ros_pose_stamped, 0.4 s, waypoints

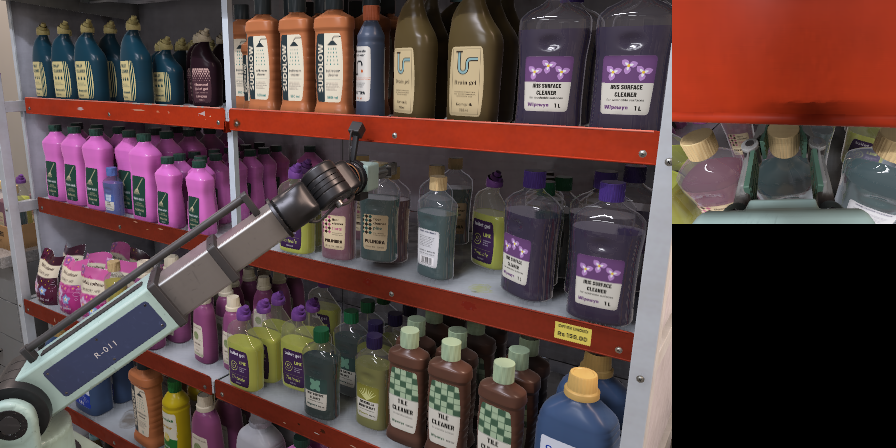R 682 -345 1317, 99 11 0, 11 -99 0, 33. Base. Camera -413 -1030 1530, 78 57 -25, 59 -81 0
pose: {position: {x: 0.6821, y: -0.3452, z: 1.3166}, orientation: {x: -0.707, y: -0.038, z: -0.705, w: 0.037}}
gripper: {position: 0.0326}
base: {forward: 0.0000, left: 0.0000, turn_left: 0.000}

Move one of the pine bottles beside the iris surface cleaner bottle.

pose: {position: {x: 0.6222, y: -0.4617, z: 1.3256}, orientation: {x: -0.709, y: -0.002, z: -0.706, w: 0.003}}
gripper: {position: 0.0000}
base: {forward: 0.0000, left: 0.0001, turn_left: 0.000}
